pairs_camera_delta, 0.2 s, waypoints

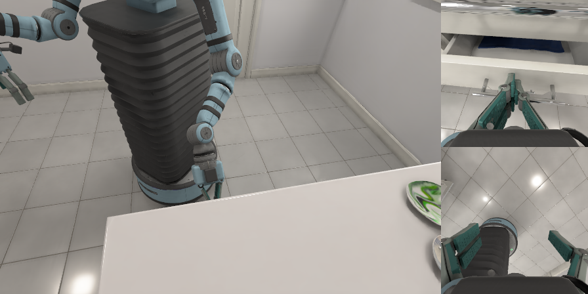R -672 -172 749, -4 68 73, -84 -42 35, 120. L -13 190 660, 19 98 6, -95 20 -24, 0. Camera 1270, 4 -68 -73

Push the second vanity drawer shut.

R: position x=+0 y=+1 z=+0 rotation rx=+0.1 ry=+0.0 rz=+0.0 | L: position x=+7 y=+26 z=-24 rotation rx=-4.1 ry=+0.2 rz=-2.5 grip=+1
